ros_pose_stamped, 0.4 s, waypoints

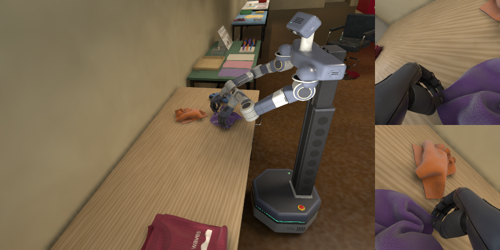R 549 -254 865, 0 0 -100, 98 -19 0, 0, tips 16 43 122, 21 58 125, 4 56 125, -12 52 122, -28 54 109. L 494 -56 863, 0 0 -100, -80 -60 0, 2, tips 16 -41 122, 21 -57 125, 4 -58 124, -13 -54 122, -27 -56 109. Base. Camera 527 1409 1801, 13 -83 -54, -99 -10 -9
right_pose: {position: {x: 0.5487, y: -0.2537, z: 0.8645}, orientation: {x: -0.772, y: -0.636, z: -0.001, w: 0.001}}
right_gripper: {position: 0.0000}
right_thumb: {thumb_x: 0.0161, thumb_y: 0.0428, thumb_z: 0.1223}
right_index: {index_x: 0.0210, index_y: 0.0583, index_z: 0.1252}
right_middle: {middle_x: 0.0044, middle_y: 0.0561, middle_z: 0.1248}
right_ring: {ring_x: -0.0123, ring_y: 0.0521, ring_z: 0.1217}
right_little: {little_x: -0.0278, little_y: 0.0535, little_z: 0.1091}
left_pose: {position: {x: 0.4938, y: -0.0557, z: 0.8633}, orientation: {x: -0.894, y: 0.449, z: 0.000, w: 0.002}}
left_gripper: {position: 0.0018}
left_thumb: {thumb_x: 0.0164, thumb_y: -0.0409, thumb_z: 0.1220}
left_index: {index_x: 0.0215, index_y: -0.0572, index_z: 0.1248}
left_middle: {middle_x: 0.0037, middle_y: -0.0583, middle_z: 0.1241}
left_ring: {ring_x: -0.0127, ring_y: -0.0542, ring_z: 0.1215}
left_little: {little_x: -0.0275, little_y: -0.0560, little_z: 0.1095}
base: {forward: 0.0000, left: 0.0000, turn_left: 0.000}

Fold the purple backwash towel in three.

right_pose: {position: {x: 0.5474, y: -0.2538, z: 0.9080}, orientation: {x: -0.759, y: -0.650, z: -0.010, w: -0.009}}
right_gripper: {position: 0.0003}
right_thumb: {thumb_x: 0.0167, thumb_y: 0.0555, thumb_z: 0.1171}
right_index: {index_x: 0.0203, index_y: 0.0472, index_z: 0.1212}
right_middle: {middle_x: 0.0046, middle_y: 0.0512, middle_z: 0.1227}
right_ring: {ring_x: -0.0123, ring_y: 0.0520, ring_z: 0.1217}
right_little: {little_x: -0.0277, little_y: 0.0532, little_z: 0.1091}
left_pose: {position: {x: 0.5000, y: -0.0464, z: 0.9060}, orientation: {x: -0.873, y: 0.487, z: -0.007, w: 0.010}}
left_gripper: {position: 0.0000}
left_thumb: {thumb_x: 0.0175, thumb_y: -0.0533, thumb_z: 0.1169}
left_index: {index_x: 0.0206, index_y: -0.0478, index_z: 0.1215}
left_middle: {middle_x: 0.0040, middle_y: -0.0545, middle_z: 0.1225}
left_ring: {ring_x: -0.0127, ring_y: -0.0532, ring_z: 0.1215}
left_little: {little_x: -0.0275, little_y: -0.0550, little_z: 0.1094}
base: {forward: 0.0000, left: 0.0003, turn_left: 0.000}
